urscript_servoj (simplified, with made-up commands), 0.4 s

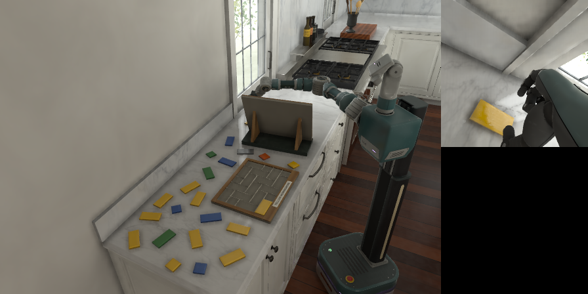R joints 128 91 -127 68 -114 61 -139, 435 -729 95, 0 2 -100, 53 -85 -1, 34, tips 15 13 110, 15 80 110, 6 44 74, -10 40 66, -21 39 60. Torso joints 713. Base. Camera 1061 1111 1110, -18 -81 -55, -96 26 -6
servoj([2.2394, 1.5840, -2.2217, 1.1908, -1.9812, 1.0727, -2.4208])
rq_move(166)
set_thumb([0.015, 0.013, 0.110])
set_index([0.015, 0.080, 0.110])
set_middle([0.006, 0.044, 0.074])
set_ring([-0.010, 0.040, 0.066])
set_little([-0.021, 0.039, 0.060])
set_torso([0.713])
set_base([0.000, 0.000, 0.0000])

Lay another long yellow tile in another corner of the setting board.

servoj([2.1969, 1.5734, -2.2465, 1.1593, -1.9426, 0.9944, -2.4333])
rq_move(164)
set_middle([0.006, 0.044, 0.073])
set_ring([-0.010, 0.040, 0.065])
set_base([0.000, 0.000, -0.0001])
